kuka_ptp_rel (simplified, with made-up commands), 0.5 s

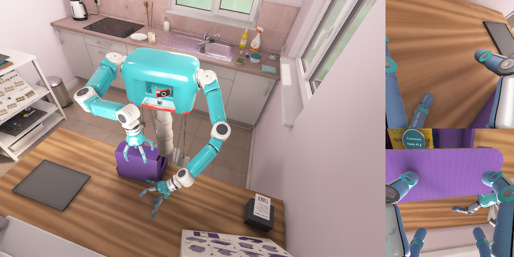R joints 83 18 -56 76 74 -92 28, 505 31 1105, 16 18 -97, 72 66 24, 106, tips 0 -59 123, 60 0 124, 0 60 123, -60 0 123. L joints 60 35 -73 59 137 -26 103, 631 96 930, 41 -76 -50, 17 -48 86, 80, tips 0 50 123, 95 0 110, 0 -44 123, -95 0 110. Torso joints 536. Base. Camera 991 290 1840, -69 -5 -72, -16 98 10

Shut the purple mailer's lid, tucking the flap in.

R: PTP_REL {A1 -4.60, A2 0.13, A3 -0.93, A4 6.24, A5 0.21, A6 -0.23, A7 4.81}
R: GRIP(94.0)
R: SET_thumb({thumb_x 0.0, thumb_y 7.5, thumb_z 0.0})
R: SET_index({index_x -6.5, index_y 0.0, index_z 1.4})
R: SET_middle({middle_x 0.0, middle_y -8.3, middle_z 1.1})
R: SET_ring({ring_x 8.3, ring_y 0.0, ring_z 1.1})
L: PTP_REL {A1 -1.46, A2 0.10, A3 0.20, A4 1.06, A5 -0.41, A6 1.00, A7 -0.63}
L: GRIP(40.4)
L: SET_thumb({thumb_x 0.0, thumb_y -16.6, thumb_z 0.0})
L: SET_middle({middle_x 0.0, middle_y 17.0, middle_z 0.1})
